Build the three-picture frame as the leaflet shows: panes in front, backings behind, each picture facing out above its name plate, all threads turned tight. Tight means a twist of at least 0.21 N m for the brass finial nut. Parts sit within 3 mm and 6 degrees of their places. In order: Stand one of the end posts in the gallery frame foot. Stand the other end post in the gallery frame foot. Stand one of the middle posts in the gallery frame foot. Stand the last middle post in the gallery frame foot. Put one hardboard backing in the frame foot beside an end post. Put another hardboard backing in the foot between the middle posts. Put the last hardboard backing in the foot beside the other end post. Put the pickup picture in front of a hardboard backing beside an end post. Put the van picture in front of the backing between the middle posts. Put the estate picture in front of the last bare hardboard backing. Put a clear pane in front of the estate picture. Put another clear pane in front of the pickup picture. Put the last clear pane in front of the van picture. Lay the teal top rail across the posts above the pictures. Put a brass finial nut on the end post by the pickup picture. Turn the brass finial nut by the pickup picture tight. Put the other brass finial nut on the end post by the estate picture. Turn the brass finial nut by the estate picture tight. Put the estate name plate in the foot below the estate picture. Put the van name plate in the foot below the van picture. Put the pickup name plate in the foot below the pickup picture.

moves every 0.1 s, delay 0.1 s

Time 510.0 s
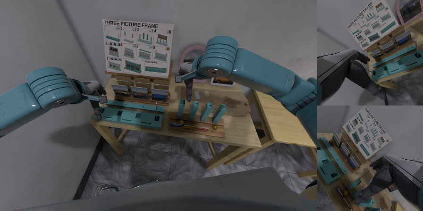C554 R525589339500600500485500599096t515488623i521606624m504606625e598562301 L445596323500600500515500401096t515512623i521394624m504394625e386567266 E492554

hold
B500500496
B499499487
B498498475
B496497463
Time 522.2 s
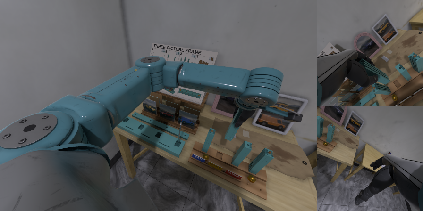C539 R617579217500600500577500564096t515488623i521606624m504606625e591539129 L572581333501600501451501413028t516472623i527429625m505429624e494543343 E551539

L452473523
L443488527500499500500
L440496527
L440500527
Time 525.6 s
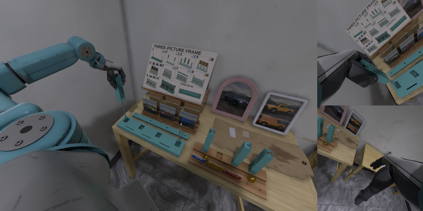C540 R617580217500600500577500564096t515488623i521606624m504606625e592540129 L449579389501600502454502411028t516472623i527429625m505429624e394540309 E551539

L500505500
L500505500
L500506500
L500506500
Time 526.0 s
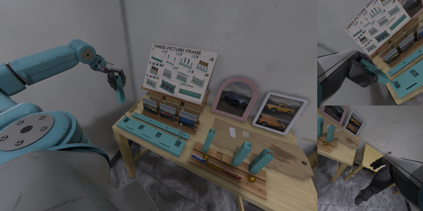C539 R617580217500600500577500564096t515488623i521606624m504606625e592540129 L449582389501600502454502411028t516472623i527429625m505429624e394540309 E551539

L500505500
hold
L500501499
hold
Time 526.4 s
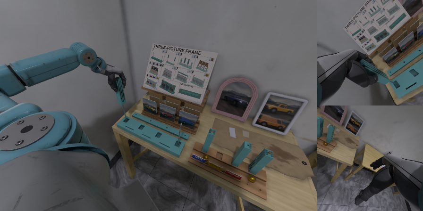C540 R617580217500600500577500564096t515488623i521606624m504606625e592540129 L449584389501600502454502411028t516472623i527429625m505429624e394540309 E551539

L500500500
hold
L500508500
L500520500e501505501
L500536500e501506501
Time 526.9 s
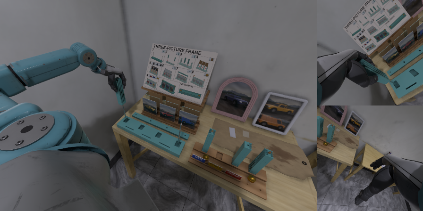C539 R617580217500600500577500564096t515488623i521606624m504606625e592540129 L448585389501600502454502411028t516472623i527429625m505429624e394540309 E551539

L500549500e501504502
L500554500e502504504
L500552499e505505509
L500542499e504505507
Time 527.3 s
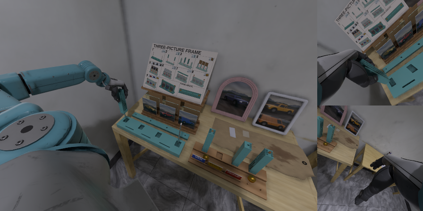C539 R617579217500600500577500564096t515488623i521606624m504606625e592539129 L449603389501600502454502411028t516472623i527429625m505429624e394542310 E551539

L500530499
L500518500
L500507500
hold
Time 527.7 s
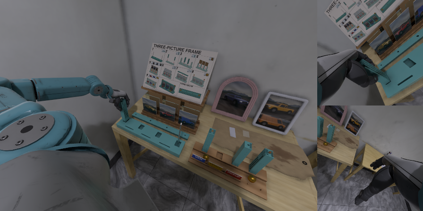C540 R617579217500600500577500564096t515488623i521606624m504606625e592539129 L448616389501600502454502411028t516472623i527429625m505429624e396543312 E551539

hold
hold
L500501500500499500500
L500503500
L500504500
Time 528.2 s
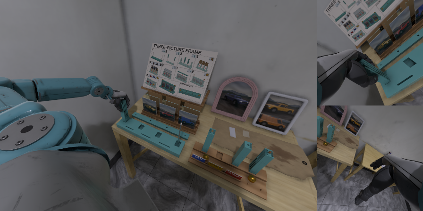C539 R617579217500600500577500564096t515488623i521606624m504606625e592539129 L448617389501600502454502411028t516472623i527429625m505429624e396543313 E551539

L500505500
L499506500
L500500500
hold
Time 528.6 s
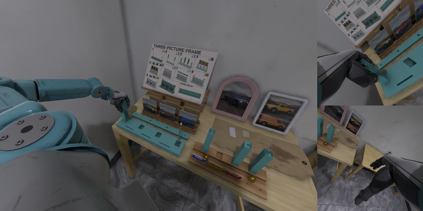C539 R617579217500600500577500564096t515488623i521606624m504606625e592539129 L449618389501600502454502411028t516472623i527430625m505429624e396543313 E551539

hold
hold
L499500500
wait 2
L499500501500498500500
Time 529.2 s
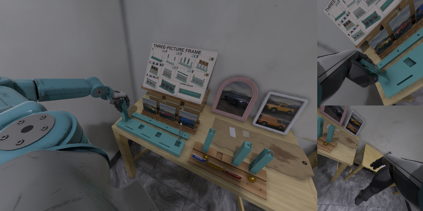C539 R617579217500600500577500564096t515488623i521606624m504606625e592539129 L448618389501600502454502411028t516472623i527429625m505429624e396543313 E551539

L498500501501497500500
L498501500501503500500
L497501500500507500500
L498501499500500500500
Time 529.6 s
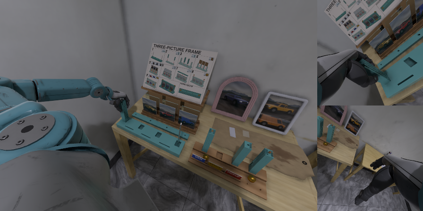C539 R617579217500600500577500564096t515488623i521606624m504606625e592539129 L448618389501600502453503412028t517472623i527429625m505429624e396543313 E551539

L499501497500492501500
L500501496500498501500
L500501497499507500500
L501501498499502500500
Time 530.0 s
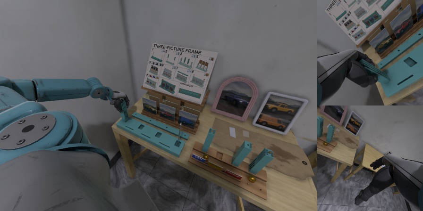C540 R617579217500600500577500564096t515488623i521606624m504606625e592539129 L448617388501600503454503411028t516472623i527429625m505429624e396543312 E551539

L503502498500493500500
L503501499500498500500
L502501500499507500500
L502501501499502500500
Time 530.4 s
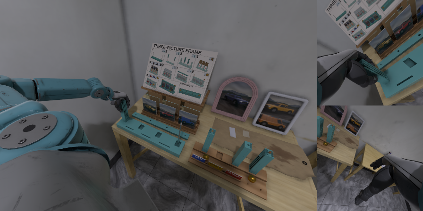C540 R617579217500600500577500564096t515488623i521606624m504606625e592539129 L449618388501600502455503411028t515472623i527429625m505428624e396542313 E551539

L501501502500493500500
L500501502500498500500
L499501502500508500500
L499501500500506500500
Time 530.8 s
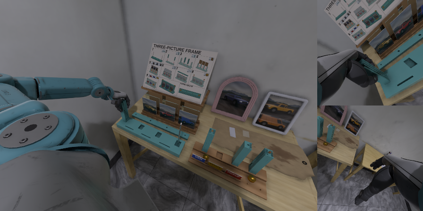C539 R617579217500600500577500564096t515488623i521606624m504606625e592539129 L449618389501600502455502411028t516472623i527429625m505428624e396541314 E551539

L499502499500498500500
L500504498500496500500
L500506499
L500500500500500500500
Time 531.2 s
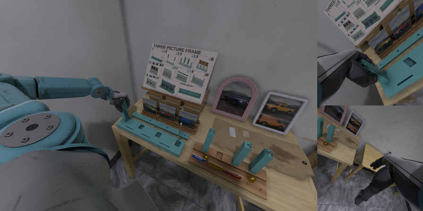C539 R617579217500600500577500564096t515488623i521606624m504606625e592539129 L448618389501600502454503411028t516472623i527429625m505428624e396541314 E551539

L499500500
hold
hold
hold
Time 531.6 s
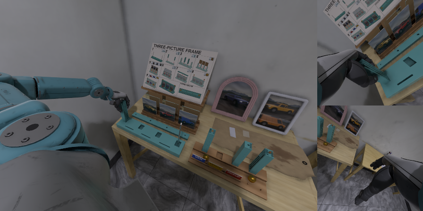C540 R617579217500600500577500564096t515488623i521606624m504606625e592539129 L448618389501600502454502411028t516472623i527429625m505428624e396541314 E551539

hold
hold
L500500500500498500500
L501500501499495500500
L500500502499500501500
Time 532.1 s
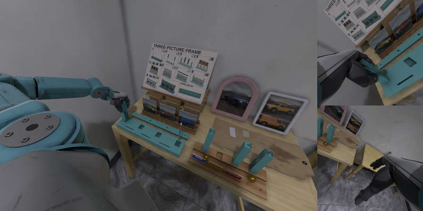C539 R617579217500600500577500564096t515488623i521606624m504606625e592539129 L448618389501600502456502410028t516472623i527429625m505429624e396541314 E551539

L499500502500508501500
L498500500500504500500
L497500499500492500500
L497500498500494500500
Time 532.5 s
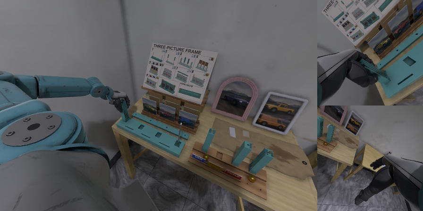C539 R617579217500600500577500564096t515488623i521606624m504606625e592539129 L448618389501600501453501412028t517472623i527429625m505429624e397540315 E551539

L497500498500506500500
L498500497500505500500
L500500497500494500500
L501500497500495500500
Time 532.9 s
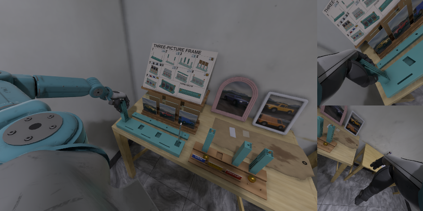C540 R617579217500600500577500564096t515488623i521606624m504606625e592539128 L448618388501600502454502411028t517472623i527429625m505428624e397539314 E551539

L502500498500506500500
L503500500500504500500
L504500501500494500500
L504499501500496500500
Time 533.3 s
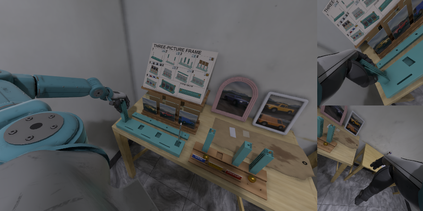C540 R617579217500600500577500564096t515488623i521606624m504606625e592539129 L448618388501600502454502411028t516472623i527429625m505429624e397539314 E551539

L503499502500506500500
L501500502
L500500501500500500500
L499502501500496500500
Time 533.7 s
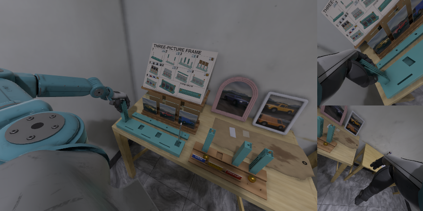C539 R617579217500600500577500564096t515488623i521606624m504606625e592539129 L448618389500600502452501412028t516472623i527429625m505429624e397538315 E551539

L500504501
L500505500
L500506500
L500506501
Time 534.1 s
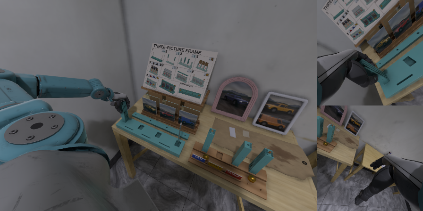C539 R617579217500600500577500564096t515488623i521606624m504606625e592539129 L448620389500600502455501411028t516472623i527429625m505429624e397539316 E551539

L500506501
hold
L501502500
hold
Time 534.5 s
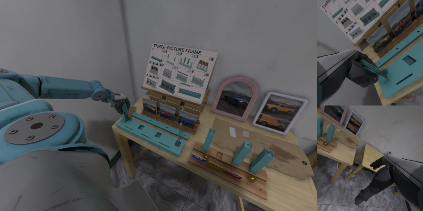C539 R617579217500600500577500564096t515488623i521606624m504606625e592539129 L448622389500600502455502411028t516472623i527429625m505429624e398539316 E551539

hold
Lt500491498i500499500m500500499
Lt496513500i501492500m500492500
Lt497514500
Lt497515499i501492499m500492499
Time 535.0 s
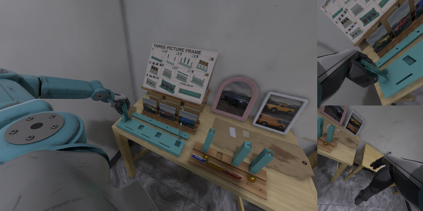C539 R617579217500600500577500564096t515488623i521606624m504606625e592539129 L448622389500600502455502411032t515474623i527427625m505426624e398539316 E551539

Lt499506500i498498500m500498500
Lt500499500i496501500m500502501
Lt500496501i495503501m499503502
Li496502500m499503501
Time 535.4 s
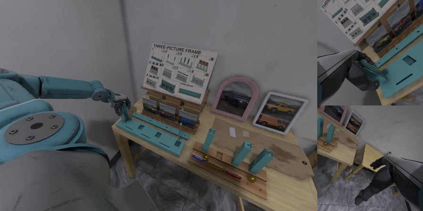C539 R617579217500600500577500564096t515488623i521606624m504606625e592539129 L448622389500600502455501411050t513486623i526421625m505421624e398539316 E551539

hold
Li498501500
hold
hold
L500486500t502503500i500497500m500497500
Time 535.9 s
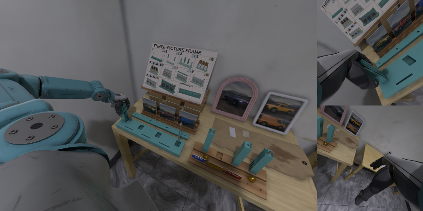C539 R617579217500600500577500564096t515488623i521606624m504606625e592539129 L448622389500600502455501411044t513483624i521424625m504423625e398539316 E551539

L500470500
L502453499
L509445496
L526453488
